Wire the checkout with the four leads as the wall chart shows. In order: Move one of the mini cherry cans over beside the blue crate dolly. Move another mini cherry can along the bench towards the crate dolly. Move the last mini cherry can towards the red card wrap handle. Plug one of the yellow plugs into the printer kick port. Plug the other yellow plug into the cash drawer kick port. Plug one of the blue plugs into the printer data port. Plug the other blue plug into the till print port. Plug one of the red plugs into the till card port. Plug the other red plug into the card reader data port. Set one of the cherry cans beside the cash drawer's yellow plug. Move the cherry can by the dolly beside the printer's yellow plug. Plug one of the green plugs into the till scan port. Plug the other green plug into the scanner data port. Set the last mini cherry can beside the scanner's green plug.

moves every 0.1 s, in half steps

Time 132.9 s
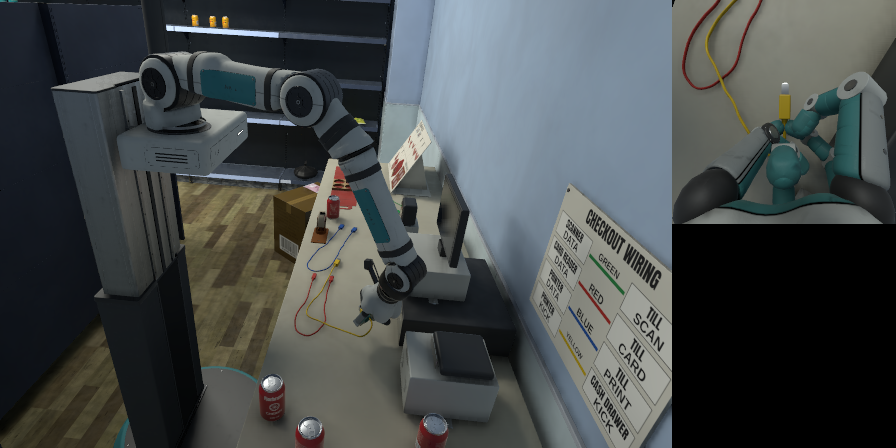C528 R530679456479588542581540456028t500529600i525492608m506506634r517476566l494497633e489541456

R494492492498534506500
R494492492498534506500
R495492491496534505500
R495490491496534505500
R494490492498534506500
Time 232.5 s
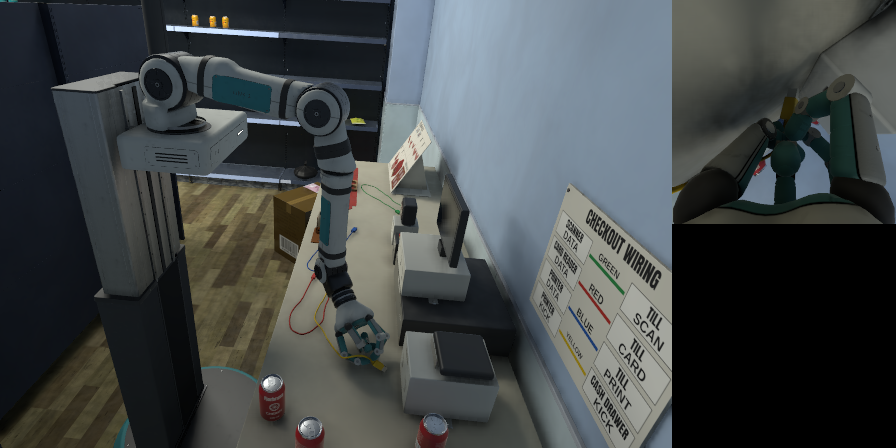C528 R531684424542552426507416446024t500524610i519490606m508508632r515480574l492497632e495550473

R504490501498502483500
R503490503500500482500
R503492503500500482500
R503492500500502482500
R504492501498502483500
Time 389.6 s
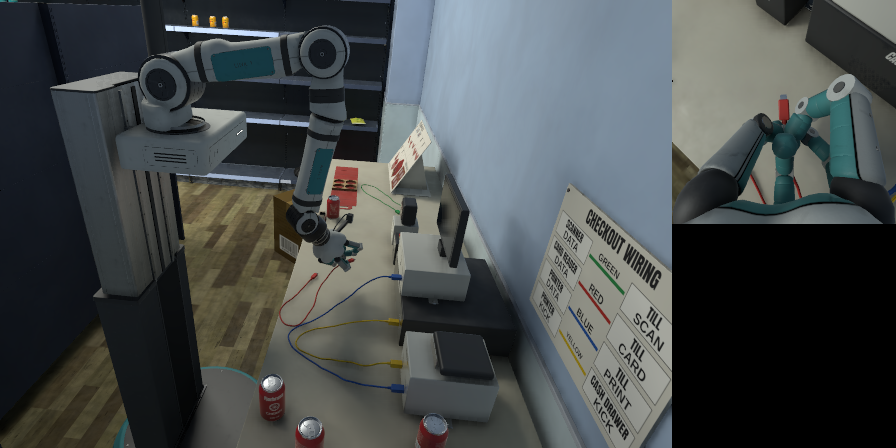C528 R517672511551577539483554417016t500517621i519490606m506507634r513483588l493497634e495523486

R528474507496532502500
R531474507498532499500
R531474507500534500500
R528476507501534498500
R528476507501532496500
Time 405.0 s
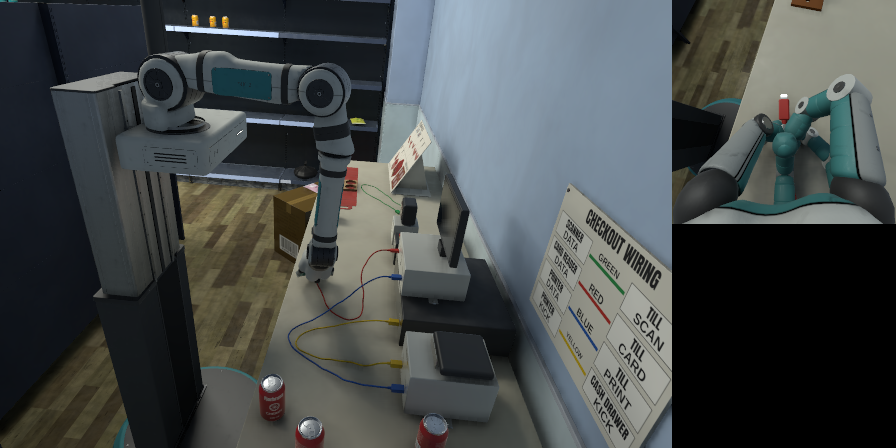C528 R492685519490571570567557452016t500517620i519490606m506507634r514483588l493497634e496540476

R501458493
R501464493
R499478494
hold
hold
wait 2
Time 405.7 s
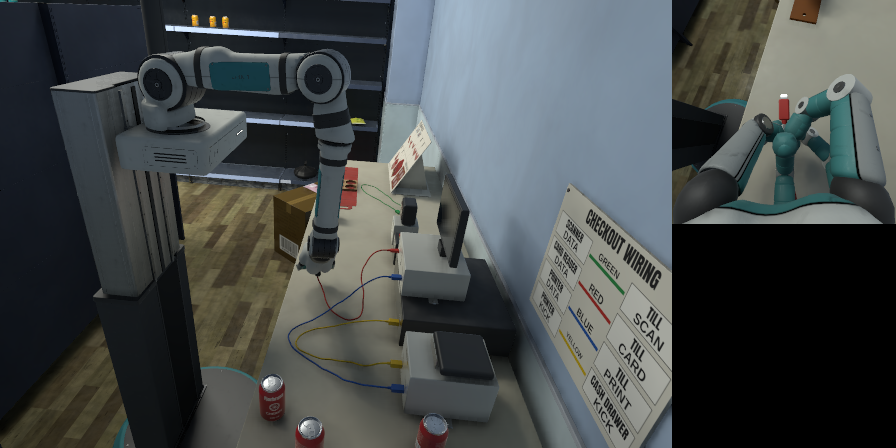C528 R492679518489570570567557452016t500517620i519490606m506507634r514483588l493497634e495534475

R491498505503510500500
R481498513504520501500
R473500520505526504500
R471500523502530504500
R477500525499534504500
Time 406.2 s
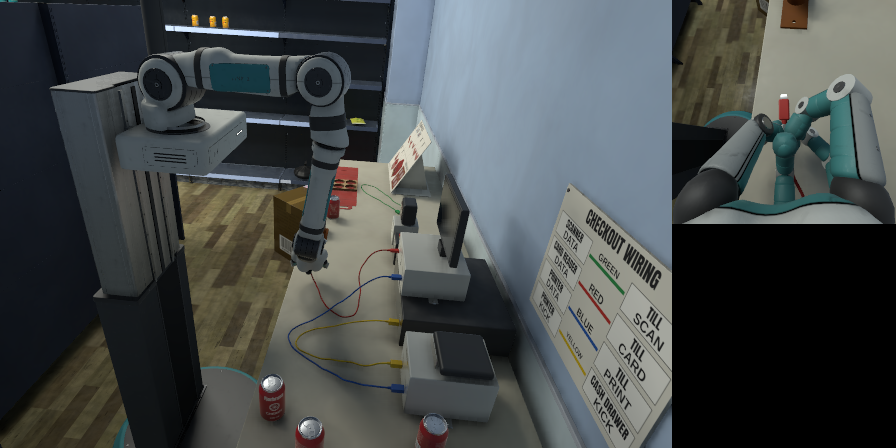C528 R488679522501569573556560443016t500517620i519490606m506507634r514483588l493497634e495535475

R488498527496534507500
R502498525495534509500
R514498524494534508500
R521498522494534508500
R523498522495534509500
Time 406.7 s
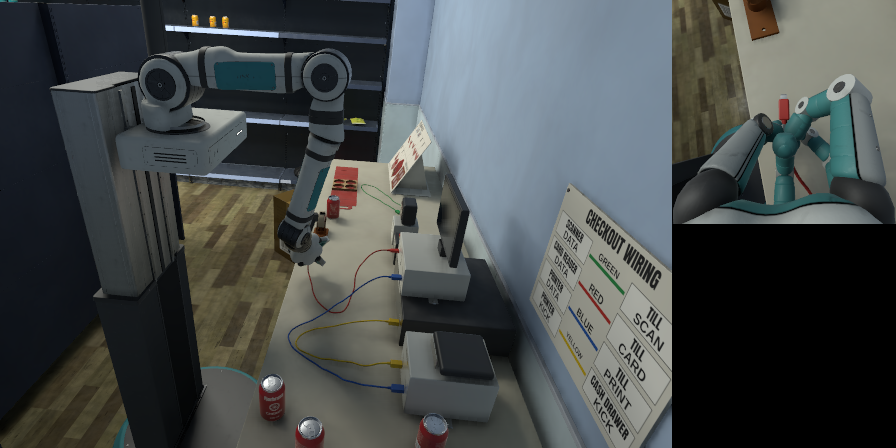C528 R490680529518573566530560426016t500517620i519490606m506507634r514483588l493497634e497534486

R528498523494534508500
R529498524494536508500
R528496526495536506500
R529498524495536503500
R531498525496536502500
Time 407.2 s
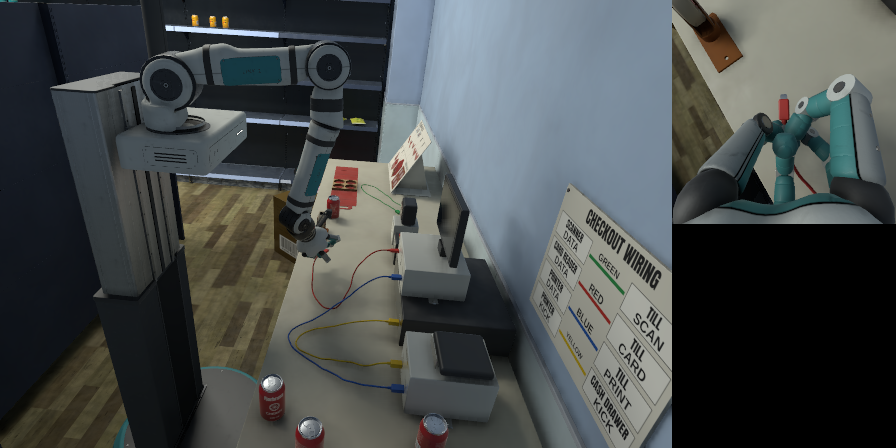C528 R499680536533578554499557418016t500517621i519490606m506507634r514482588l493497634e496531504

R531498525497536500500
R531498525497536497500
R531498525498536496500
R531498525499536494500
R529498524501536493500
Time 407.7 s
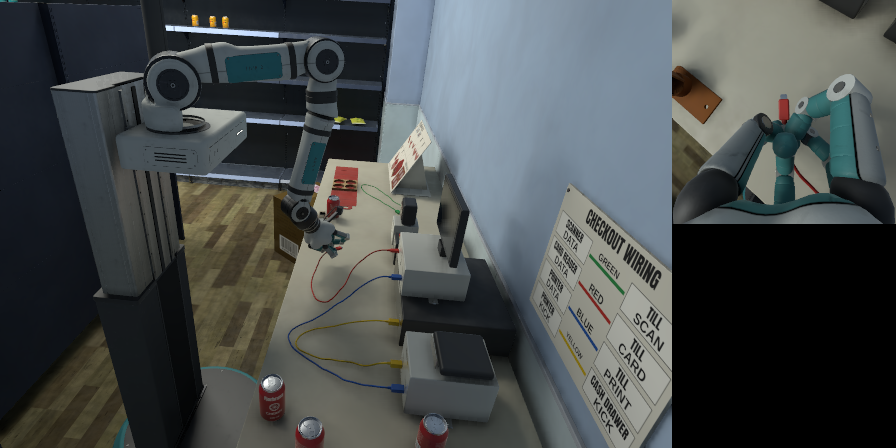C528 R509680543549578538473556422016t500517621i519490606m506507634r514482588l493497634e491530523

R529498524502534494500
R529498524504534493500
R533498522503536490500
R541498523503536490500
R552500522501534493500
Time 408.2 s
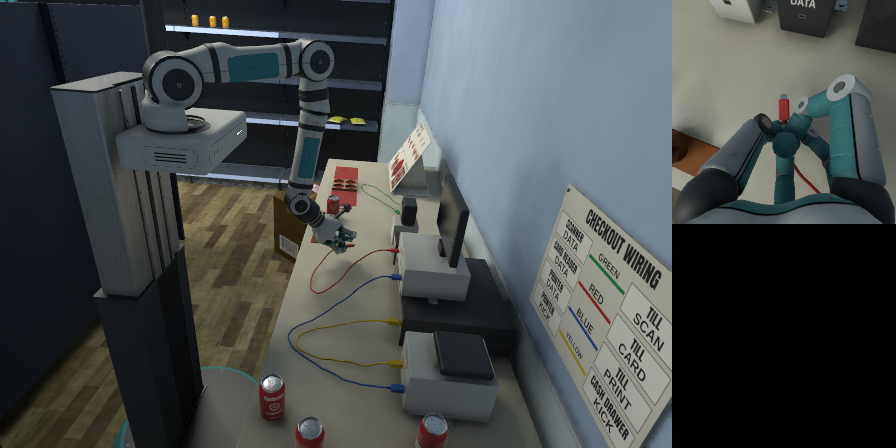C528 R518680548564573524455560434016t500517621i519490606m506507634r514483588l493497634e484532539

R564500519501532496500
R576498518501532498500
R580498516502532501500
R574502511503526503500
R562508507504518501500
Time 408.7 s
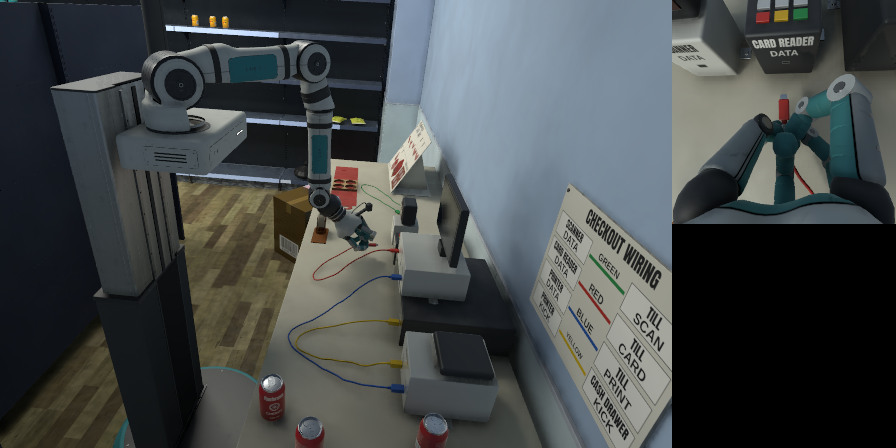C528 R539680553569572504437562453016t500517620i519490606m506507634r514483588l493497634e482534542

R547514500
R532514495
R517508496500500500500
hold
hold
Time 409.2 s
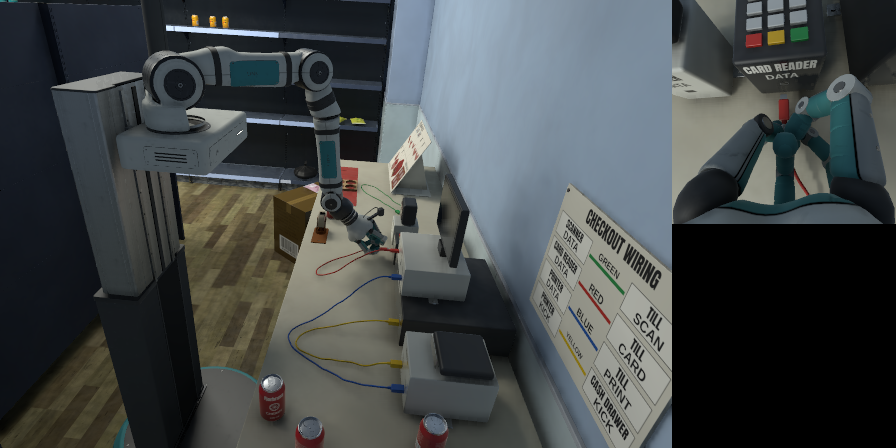C528 R547684553569573502435562456016t500517620i519490606m506507634r514483588l493497634e484539540

hold
hold
R505496497
R512496495
hold
hold
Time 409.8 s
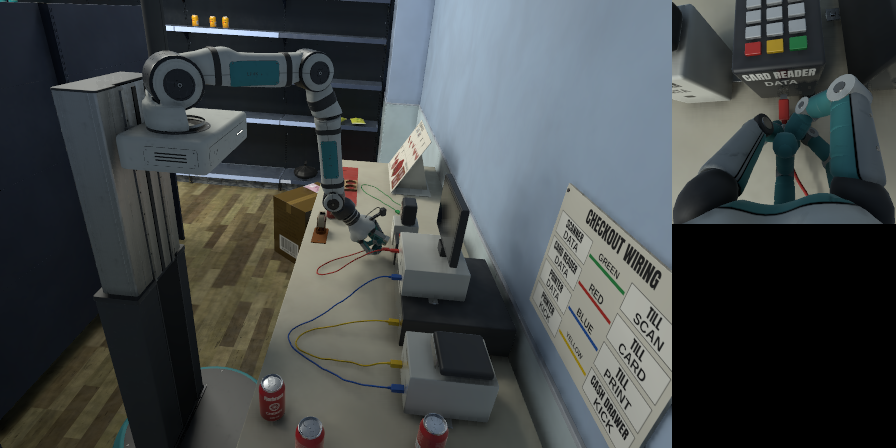C528 R549683553569572502435562456016t500517620i519490606m506507634r514483588l493497634e485539539

R498498499
R498498499
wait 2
R501498498502498501500
R504500498
R507498498
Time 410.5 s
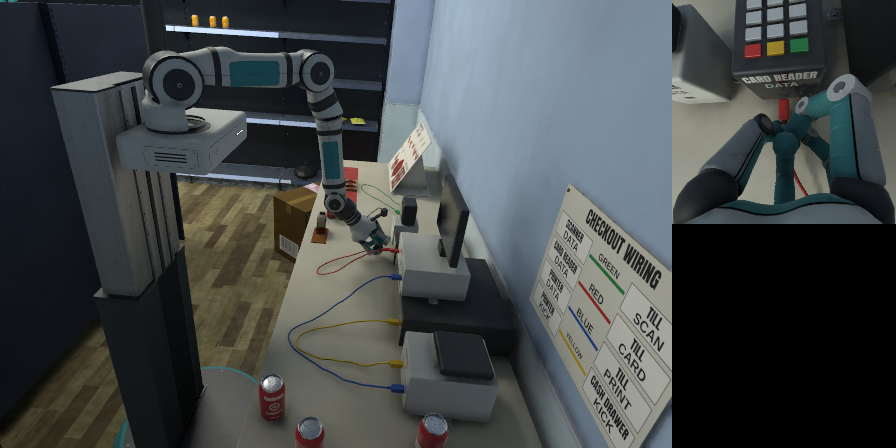C528 R550684553568573503435562456016t500517620i519490606m506507634r514483588l493497634e485539538

R504498498
R504498498
R505498497
R508496496
R510494498
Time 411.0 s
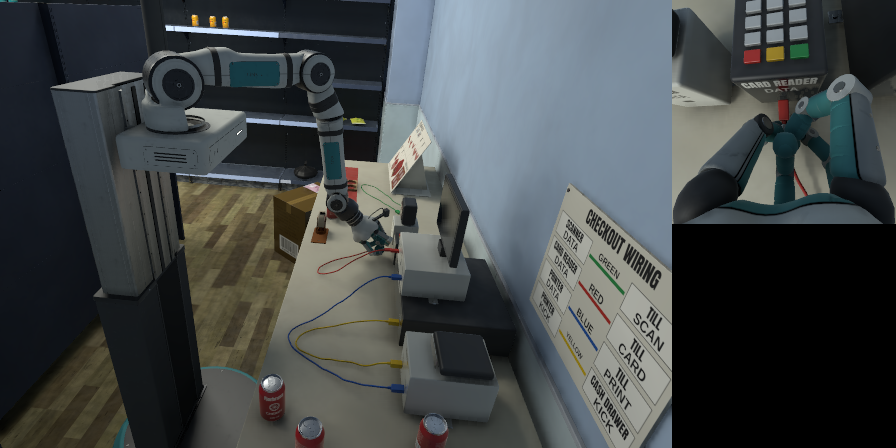C528 R551684553568573503435562456016t500517620i519490606m506508634r514483588l492498634e486540538

R508494499501500498500
hold
hold
R510496498
R513494497
Rl511504491
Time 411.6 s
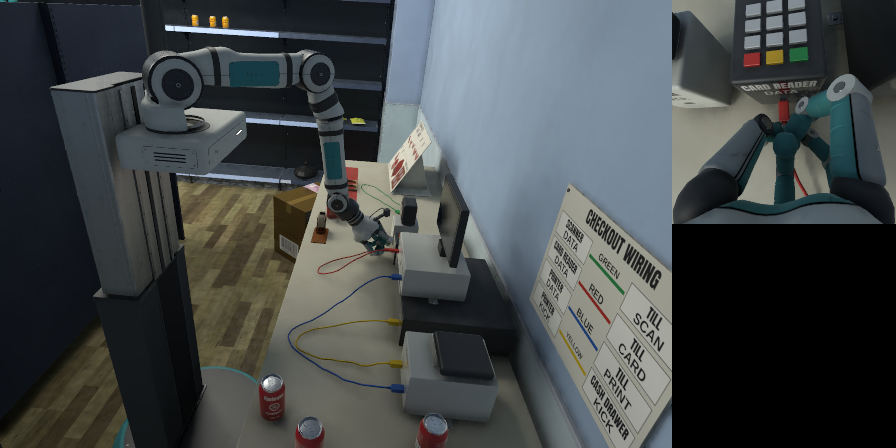C528 R552684552568573503435562456017t500517620i519490606m505509634r514483588l492499634e486539537

Rm491490490
R510496500
hold
hold
R514492499
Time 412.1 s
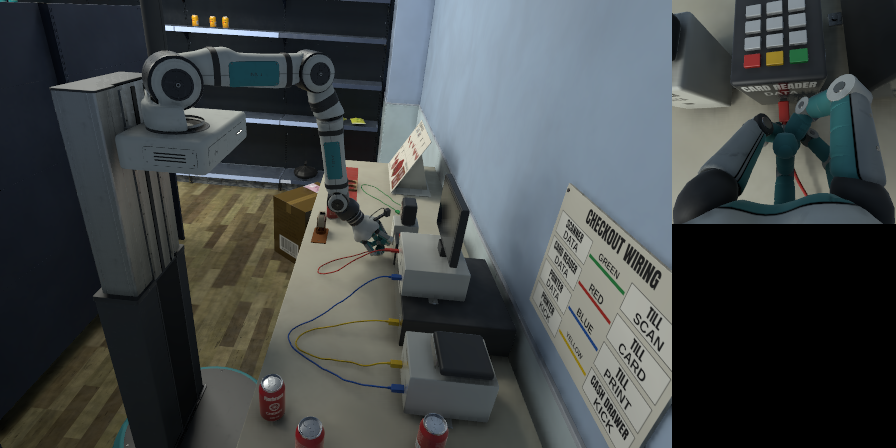C528 R552683552568573503435562456017t500517620i519490606m505509634r514483588l491499634e486539537

R518488500
R520488501
R520490501
R520490498
R521488499
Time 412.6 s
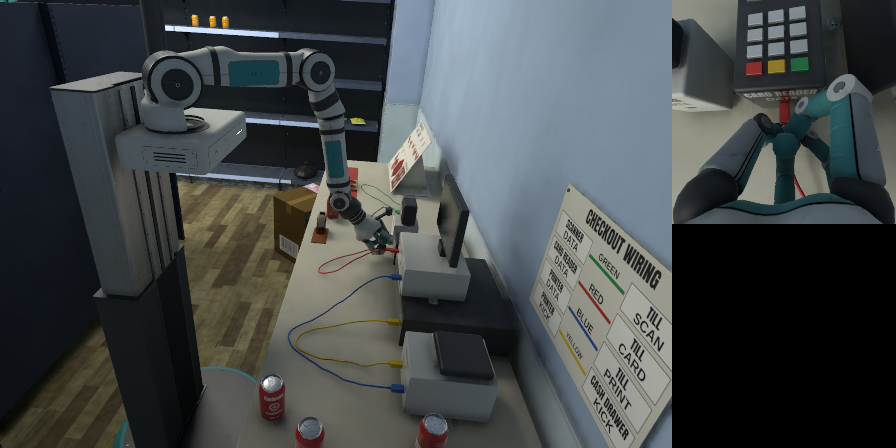C528 R553682552568573503435562456017t500517620i519490606m504510634r514483587l490501634e486539537

R521490499
hold
hold
R523494501
R526494500
R526494500
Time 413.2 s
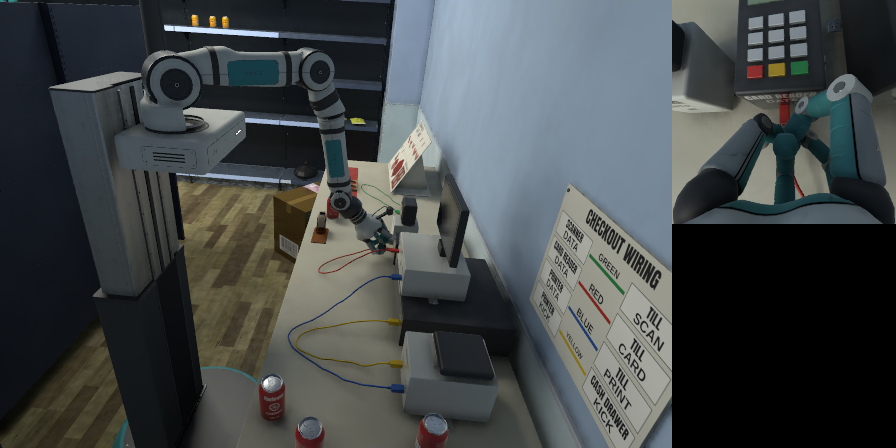C528 R554682552568574503435561456018t500517619i519490606m503512634r514483587l489502634e486538536

hold
R518498500
R513500500
R507500501
R501502498
R496502499
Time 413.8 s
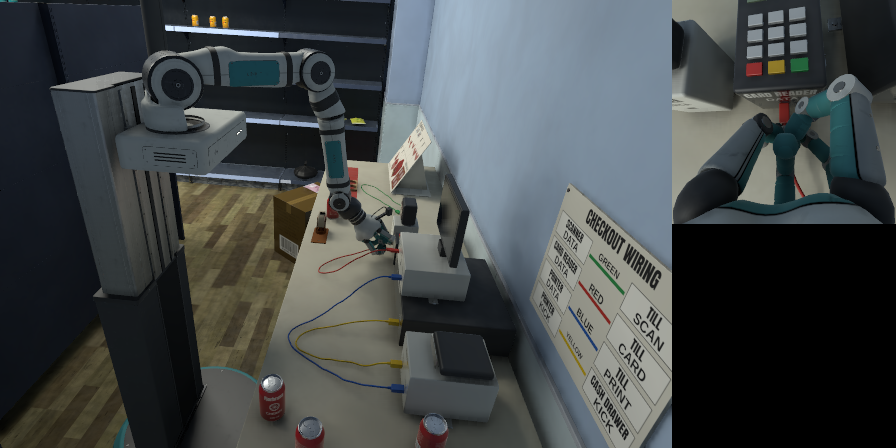C528 R553683552568573503435562456017t500517620i519490606m504510634r514483587l491500634e486539537

R493502499
hold
Rl510505491
R497498497l510506491
hold
Rm490492491
hold
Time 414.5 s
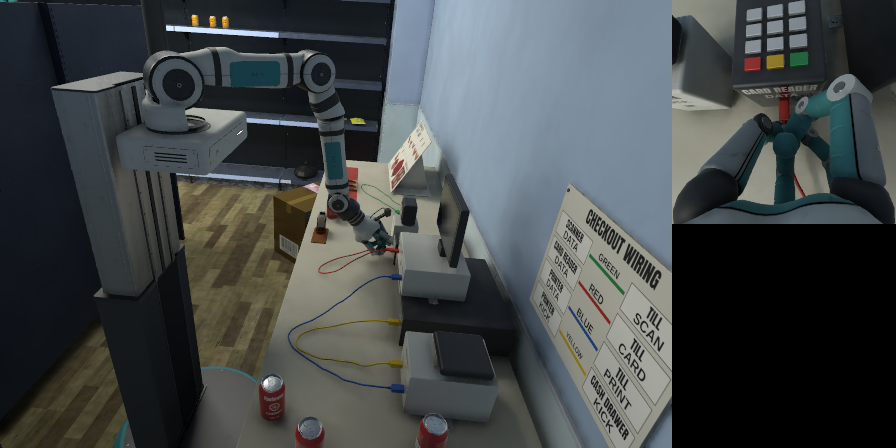C528 R553683553569573503436563456016t500517620i519490606m506507634r514483588l492498634e486539537

R496498499
hold
R496496499
hold
hold
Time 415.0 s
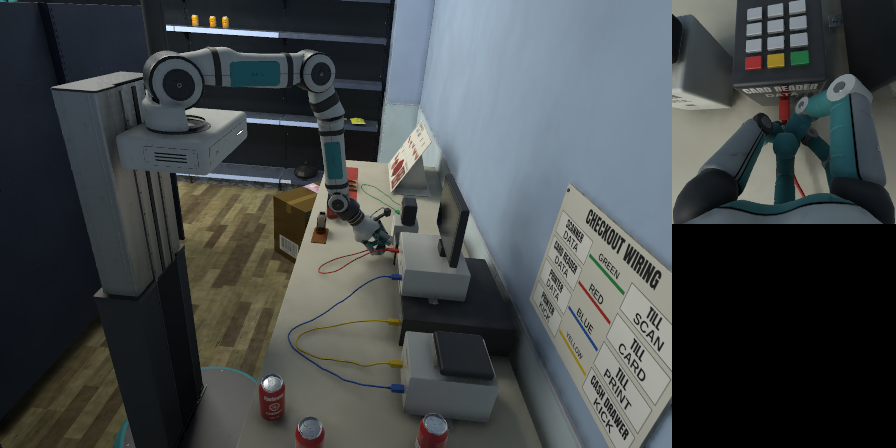C528 R552683553569573503436563456016t500517621i519490606m506507634r514483588l492498634e486539537

hold
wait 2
Rm493495494l507504495
Rm505507499l492497500
hold
Rl492497499
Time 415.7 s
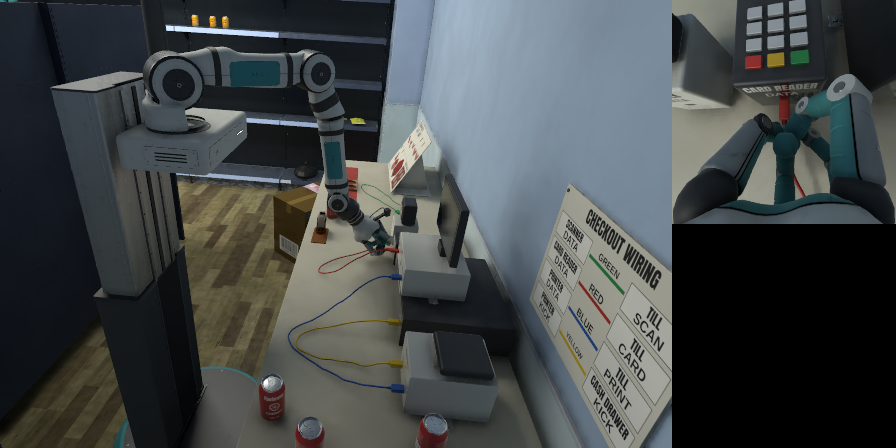C528 R552683553569573503436562456019t500517620i519490606m508511633r514483588l488496633e486539537

Rm509513508l486495507
Rm509514508l484495508
Rm509513507l484495508
Rm506509505l489496506
R497498497m504505504l493498504
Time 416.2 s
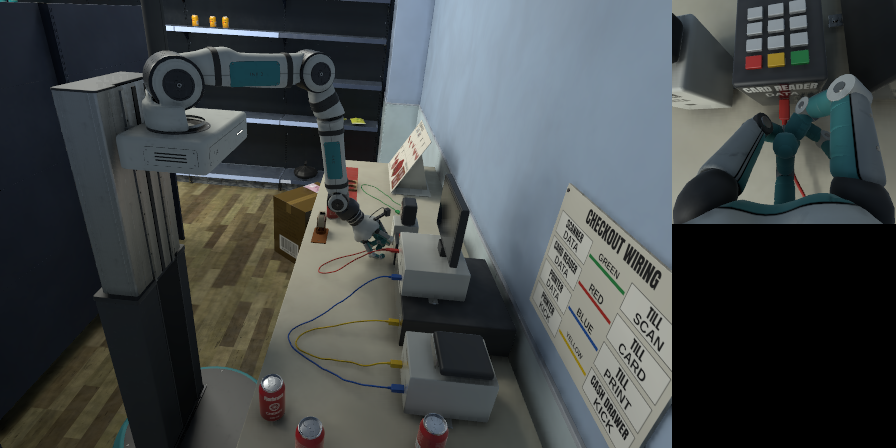C528 R552683553569573503436563456032t500516621i519490606m519527642r514483588l469490642e486539537

Rm503504504l495498504
Rm502503503l496499503
hold
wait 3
R500498497
hold
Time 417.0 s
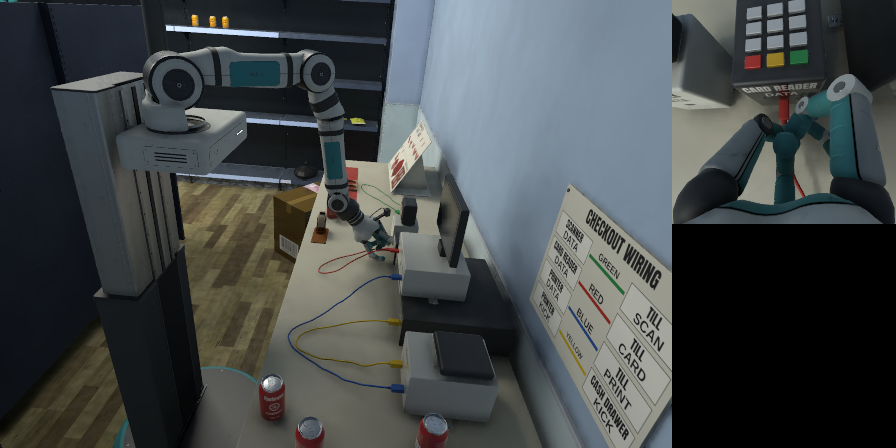C528 R552683553569573503436563456036t500517620i519490606m523532647r514483588l463488647e486539537

hold
R498496499
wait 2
R498498499497500497500
R498500499493500496500
R497500500489500494500
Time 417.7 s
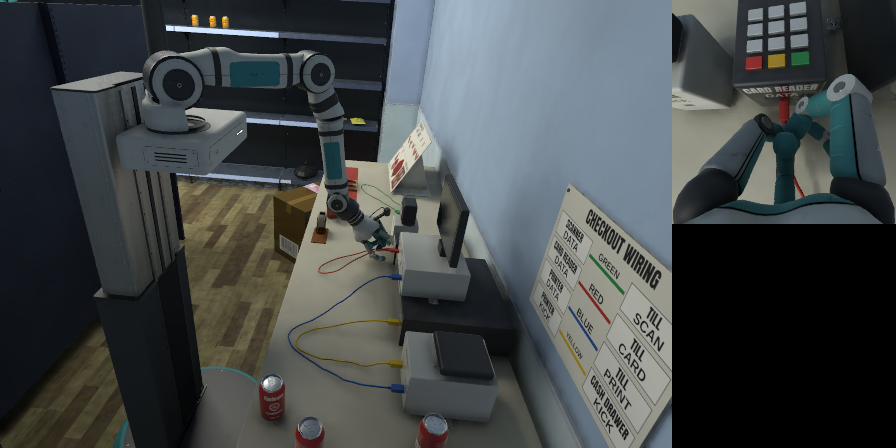C528 R553683553570572501436562454036t500517621i519490606m523532647r514483588l463488647e485540538

R496500499489500494500
R496500499489498494500
R498498499491498495500
R498498499491500495500
R498498499491500495500
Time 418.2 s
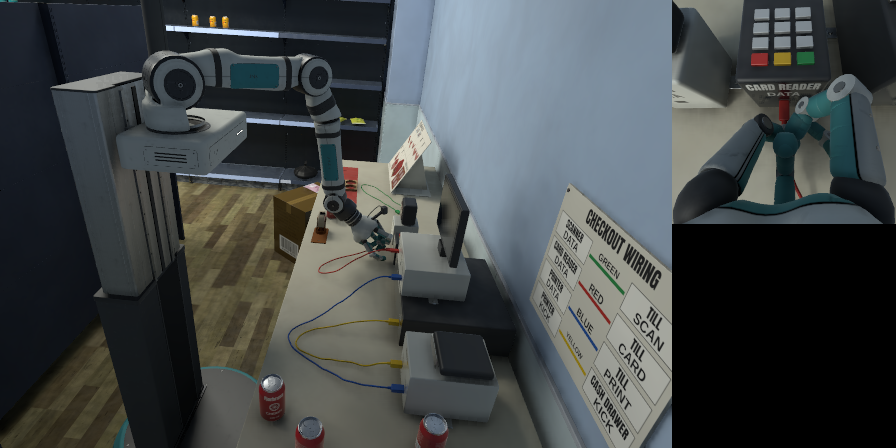C528 R553684553573568495440561448036t500517620i519490606m523532647r514483588l463488647e484543541

hold
hold
hold
Rm496494502l507502502
hold
Rm490486494l516505494
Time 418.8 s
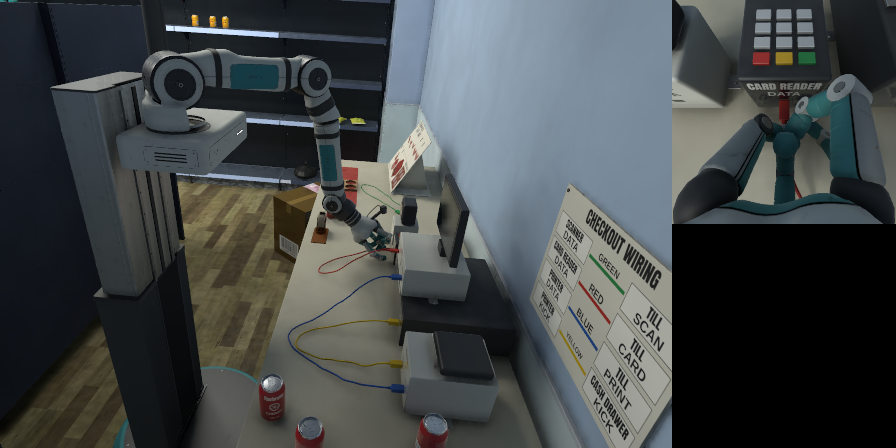C528 R553684553574567494441560446033t500517620i519490606m521528648r514483588l467489648e483543542

Rm490486494l516505494
Rm490487493l516505493
Rm491487492l515505492
Rm491488491l514505491
Rm492488490l514504490
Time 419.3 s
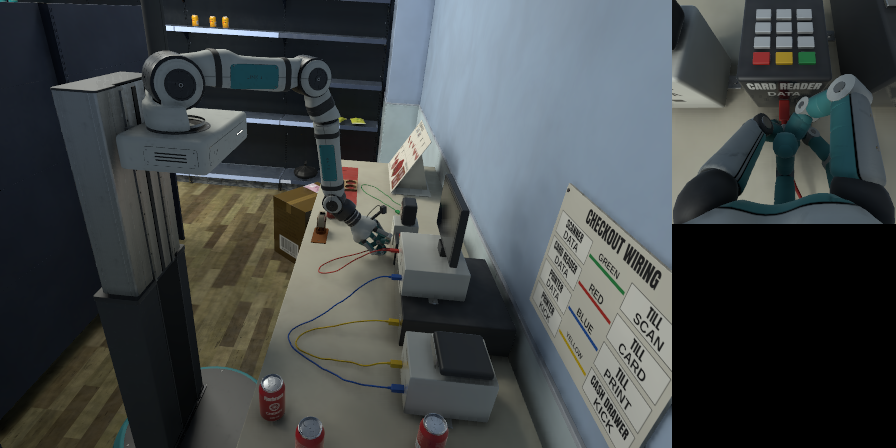C528 R552684553574567494441560446018t500517621i519490606m507510639r514483588l488496639e483543542

Rm492489489l513504489
hold
hold
Rl511506491
Rm492493492
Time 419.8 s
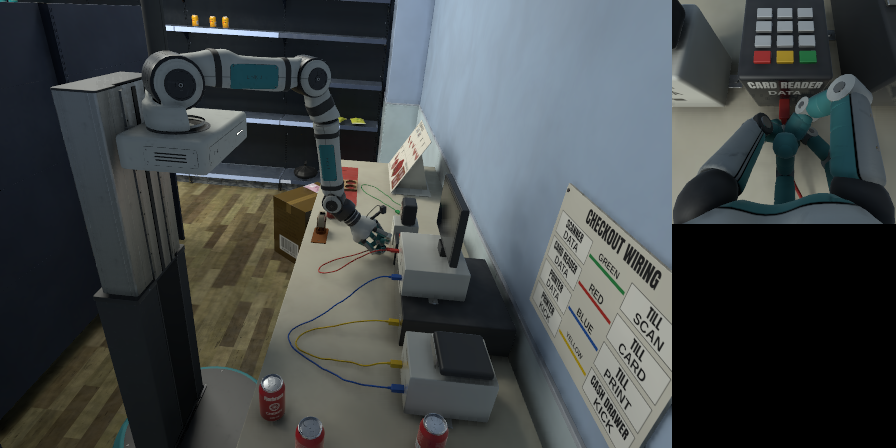C528 R552684553574567494441560446015t500516621i519490606m506506635r514483588l492495636e483543542

hold
Rm492493493
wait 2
R505496497
R508496496
R513494497
R515494497
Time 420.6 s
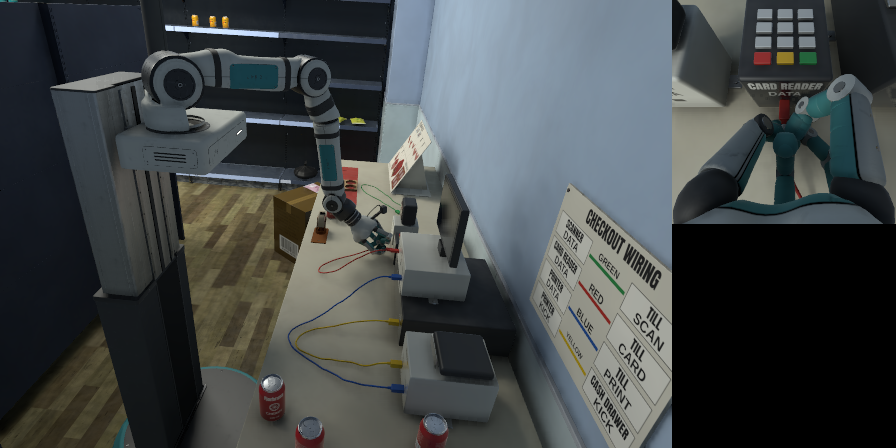C528 R552684553574567494441560446015t500517620i519490606m505507635r514483588l491496636e483543541

R518494497m495493495
R521492497l510503493
R521494497
R520494498
R520494498m496492495
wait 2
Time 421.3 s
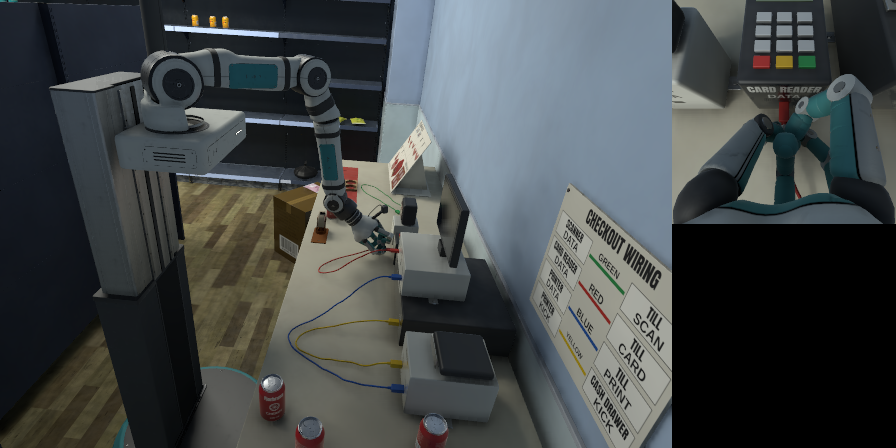C528 R553683552573568494440559446016t500517620i519490606m504509635r514483588l489499636e484543541

R525494498
R529492496
R529492496
hold
R523496498
R517498498
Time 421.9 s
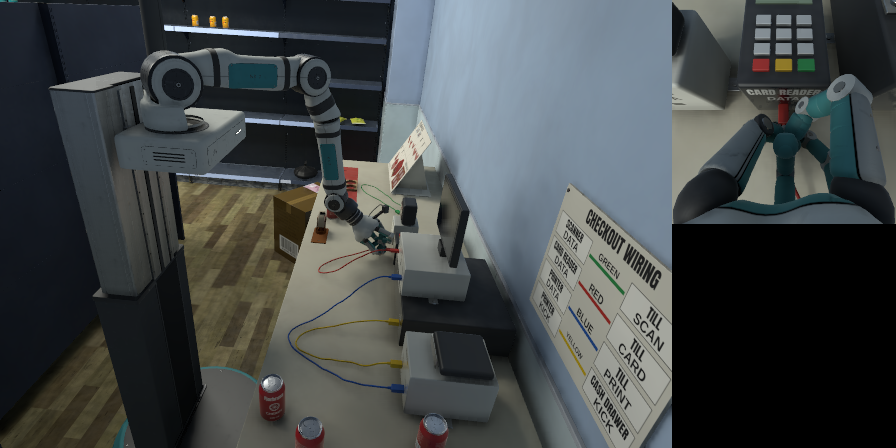C528 R554683552573568494440559446017t500517619i519490606m502511634r514483588l488498637e484543540

R511500499
R507500498
R501500498
R498500499
hold
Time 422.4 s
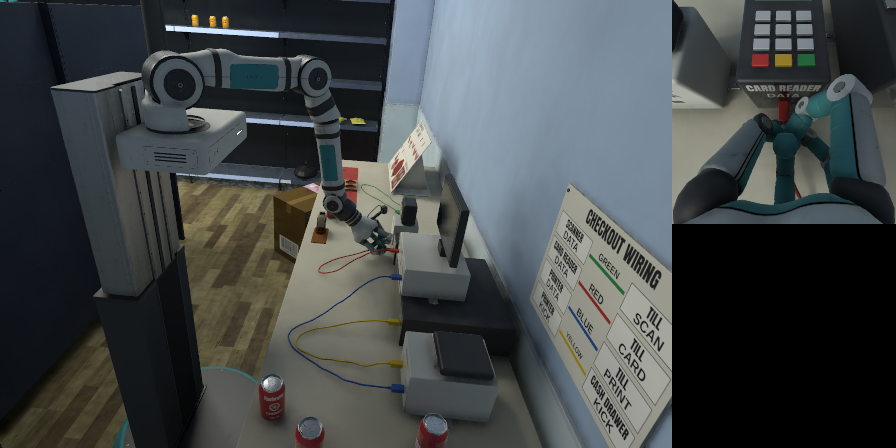C528 R553684552574567494441560446016t500517620i519490606m504508635r514483588l490496637e484543541

Rm495493495
R503498497l509505493
hold
Rl509504493
Rm505507504l494498501
Rm505507500l492497499
Rl492498499
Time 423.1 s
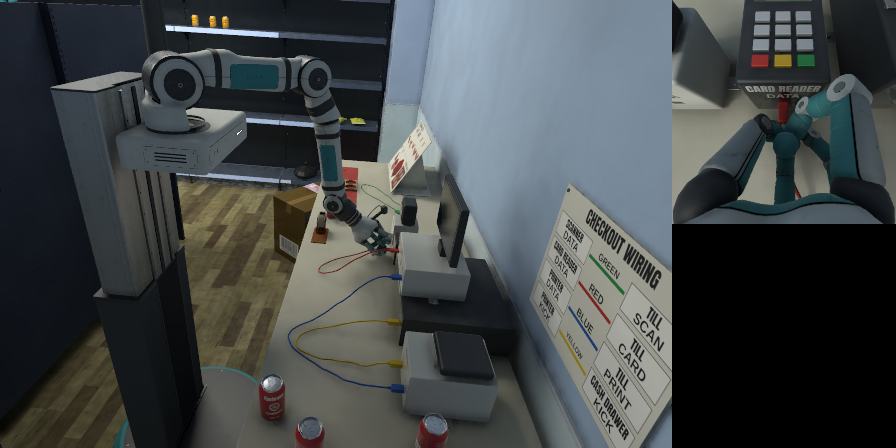C528 R553684552574567494441560446019t500517620i519490606m508512636r514483588l486494636e484543541

Rm507509502l489497503
Rm511513508l483496508
Rm511513507l483495507
Rm508511506l488496506
Rm506508505l492498504
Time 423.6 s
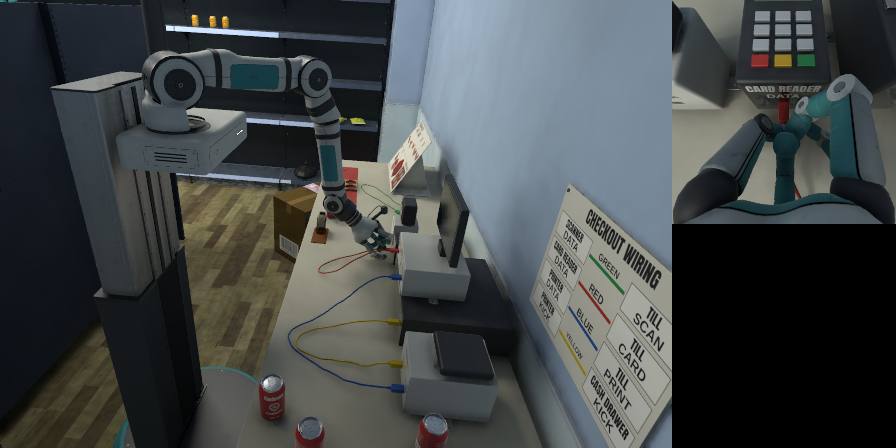C528 R553684552574567494441560446033t500517620i519490606m520528643r514483588l466489644e483543541

hold
hold
R483476499l499500501
R467452499
R461432488500502500500
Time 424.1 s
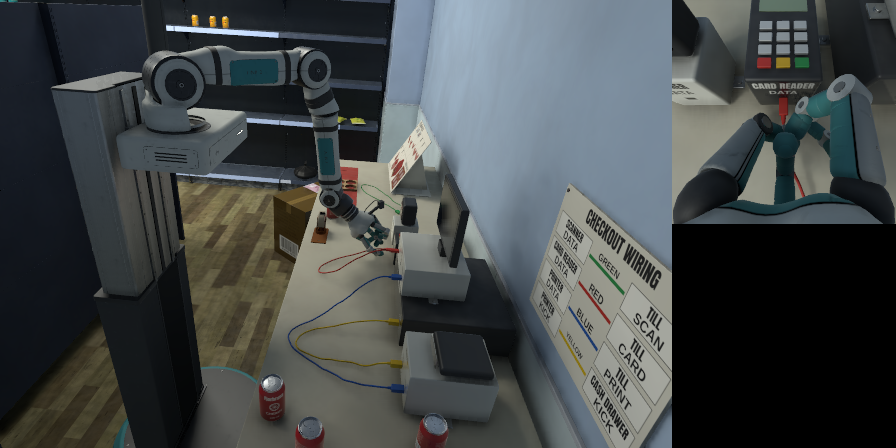C528 R549677552574567494441560447036t500517621i519490606m523531647r514483588l463488646e483538542

R462424471499504502500
R466418456497504503500
R469414446499504502500
R472414440500506503500
R468418438
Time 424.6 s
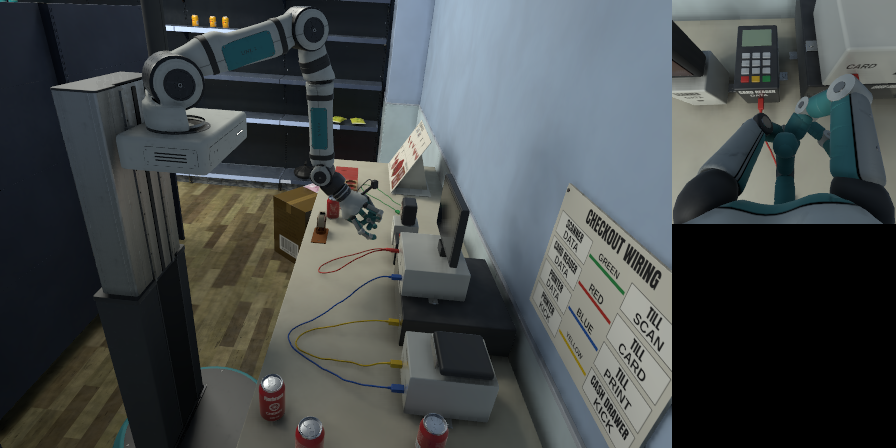C528 R540655540572569491437558449036t500516621i519490606m523531647r514483588l463488646e480514537

R466426431497504503500
R461436424
R459448417496502505500
R456462412495500506500
R454476408495500506500
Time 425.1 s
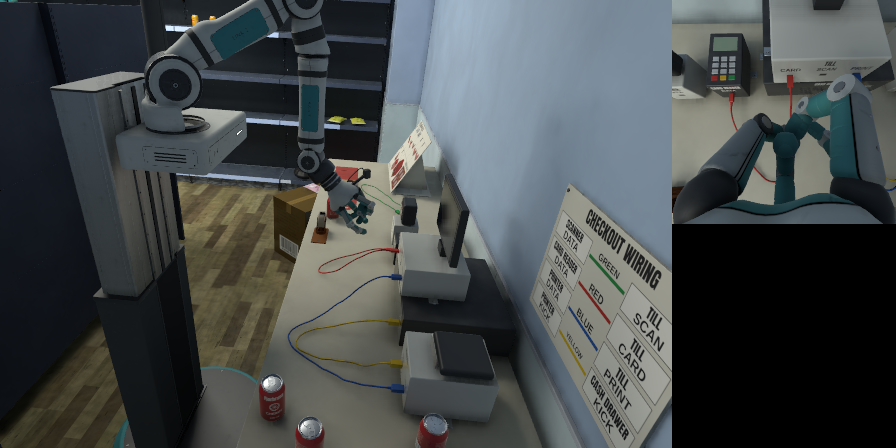C528 R529641518569572488434554447036t500517621i519490606m523531647r514483588l463488646e478496523

R454486405495500509500
R454492405495500509500
R452496404496502507500
R451498405498504509500
R451498405499506507500
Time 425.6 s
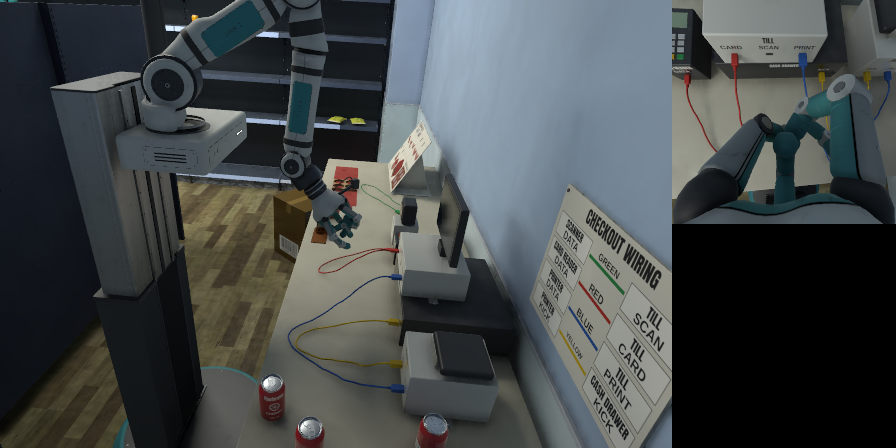C528 R517640492562577485429547447036t500517621i519490606m523531647r514483588l463488646e479491504

R451498405501508506500
R456498412502510507500
R473498444
R488500480
hold
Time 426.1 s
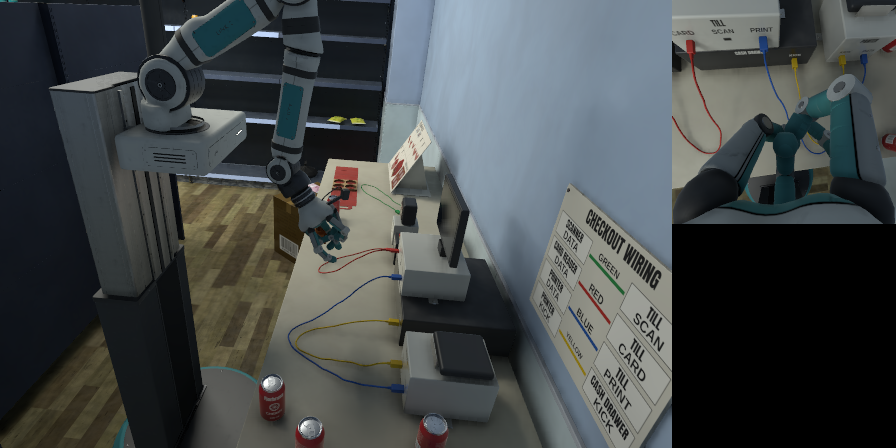C528 R509640477559579483425545451036t500517620i519490606m523531647r514483588l463488646e479489488

hold
hold
hold
R479498459503506500500
R460498420504512501500
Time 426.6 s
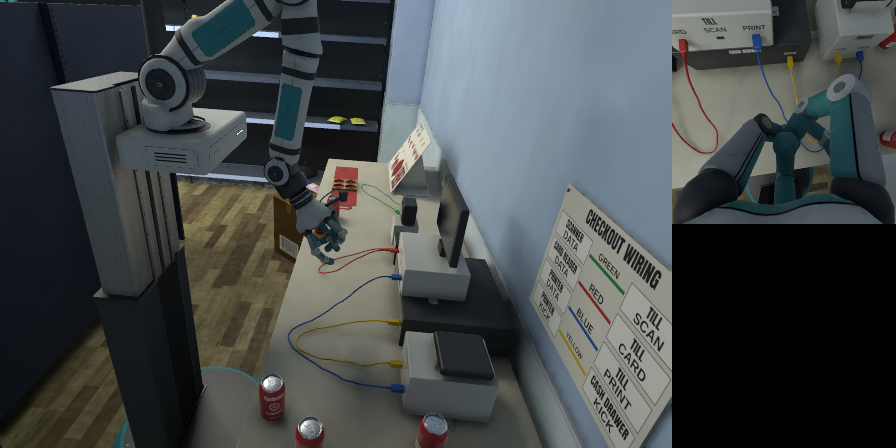C528 R507640472558579482424545454036t500517620i519490606m523531647r514483588l463488646e479489485

R451498400504516501500
R449498401503516500500
R450498407504516498500
R451500408504518495500
R451500408502518494500
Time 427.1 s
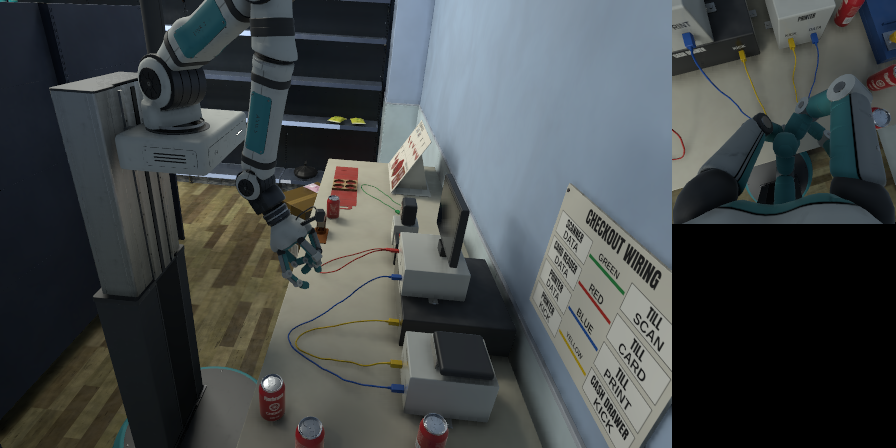C528 R494640446556579476419548468036t500517621i519490606m523531647r514483588l463488646e470490457

R453500407502518494500
R451502405501516496500
R451508408499516494500
R452520411499514494500
R455530413500512497500
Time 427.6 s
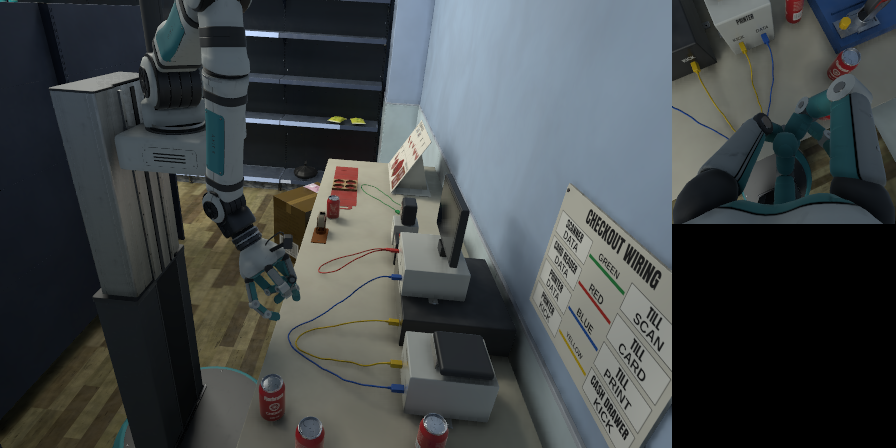C528 R481644421556576469417553480036t500516621i519490606m523531647r514483588l463488646e453493435

R457542418500512500500
R460550420500510500500
R465550430500506500500
R469546440499504502500
R476536457499504502500
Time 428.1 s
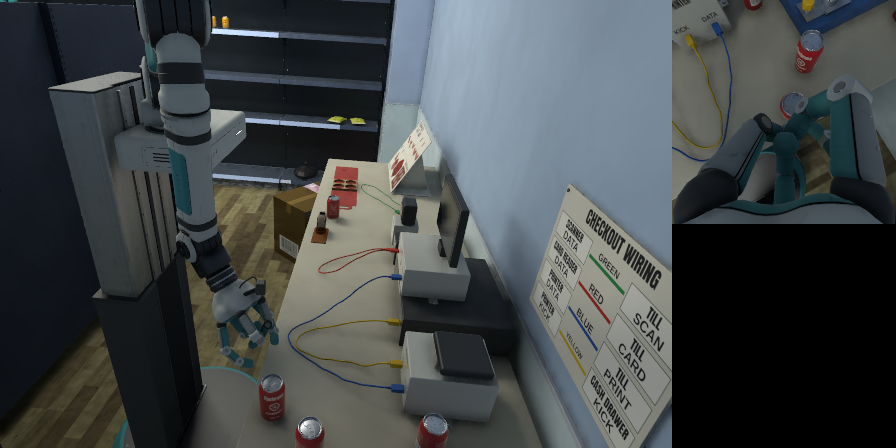C528 R471657401554577465416552485036t500517621i519490606m523531647r514483588l463488646e440506419

R483524470
R490510487497502500500
hold
hold
hold
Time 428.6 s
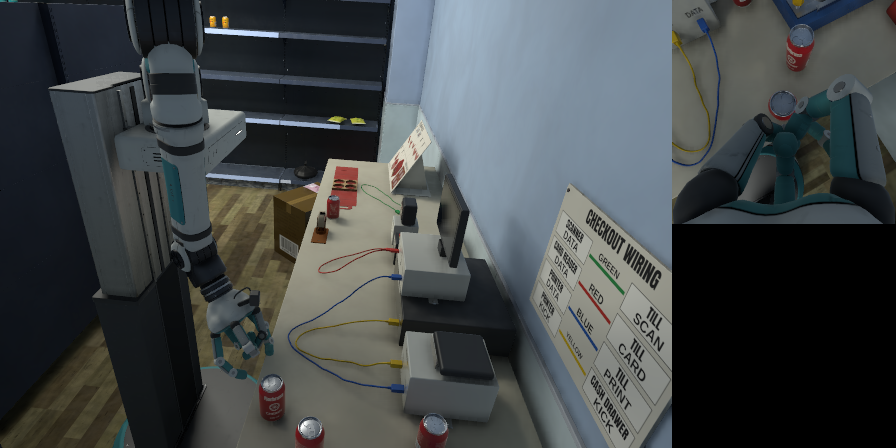C528 R470659398553576464416552486036t500517621i519490606m523531647r514483588l463488646e438509417

hold
hold
R500498503
R502498504
hold
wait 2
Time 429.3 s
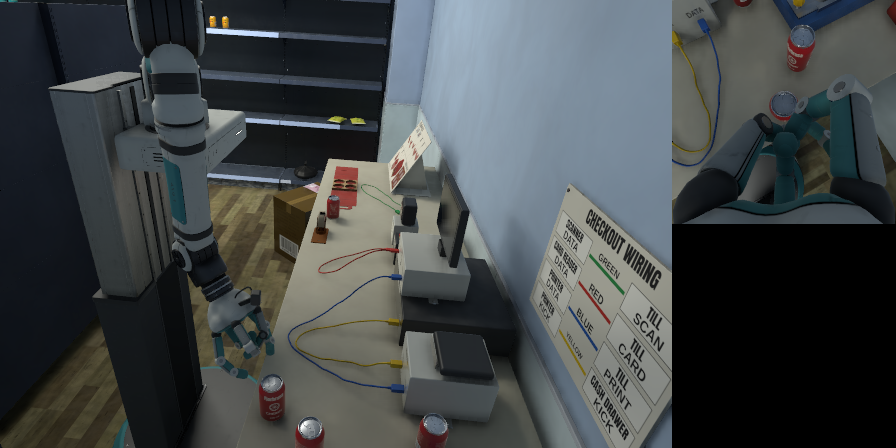C528 R470659399553576464416552486036t500517621i519490606m523531647r514483588l463488646e439509417

R499498502498494506500
R500498500496488515500
R501498498493482521500
R501498498492480525500
R501498498491478526500
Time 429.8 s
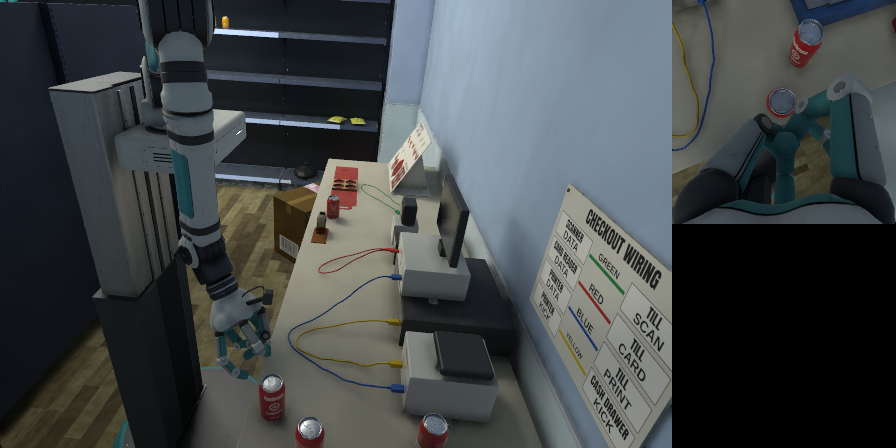C528 R470659398545583466411537471036t500517621i519490606m523531647r514483588l463488646e441506420

R503498497491476526500
R503498497494476526500
R503496497496474527500
R501496496496474527500
R501498496497474526500
